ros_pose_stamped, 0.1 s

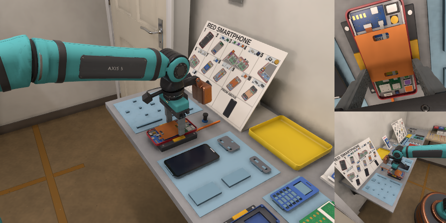R 682 -59 42, 7 -1 -100, 18 98 0, 69. Camera 195 -589 594, 53 63 -57, 76 -65 0
pose: {position: {x: 0.6819, y: -0.0586, z: 0.0421}, orientation: {x: 0.091, y: 0.995, z: -0.004, w: 0.037}}
gripper: {position: 0.0694}

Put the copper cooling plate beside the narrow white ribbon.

pose: {position: {x: 0.6835, y: -0.0594, z: 0.0399}, orientation: {x: 0.096, y: 0.995, z: -0.004, w: 0.036}}
gripper: {position: 0.0668}
